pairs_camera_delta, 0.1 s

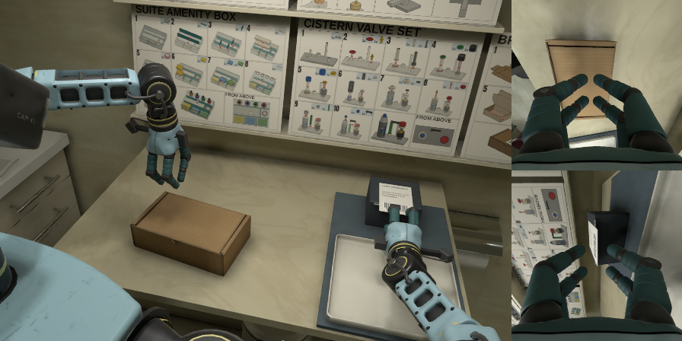R 309 111 931, 22 -34 91, -7 93 37, 29, tips 19 -23 131, 19 22 131, -19 22 131, -19 -22 131. L -183 12 949, 2 78 62, 37 -58 72, 7, tips 18 3 130, 19 -20 130, -19 -20 131, -19 2 130. Base. Camera 690, 2 -84 -55

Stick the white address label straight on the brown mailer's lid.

R: position x=+5 y=-7 z=+21 grip=-9 thumb thumb_x=+0 thumb_y=+2 thumb_z=-1 index index_x=+0 index_y=-4 index_z=-1 middle middle_x=+0 middle_y=-4 middle_z=-1 ring ring_x=+0 ring_y=+4 ring_z=-1 | L: position x=+0 y=+0 z=+0 grip=-1 thumb thumb_x=+0 thumb_y=+1 thumb_z=+1 index index_x=+0 index_y=+3 index_z=+1 middle middle_x=+0 middle_y=+4 middle_z=+1 ring ring_x=+0 ring_y=+3 ring_z=+1 | base forward=+0 left=+0 turn_left=+0.0
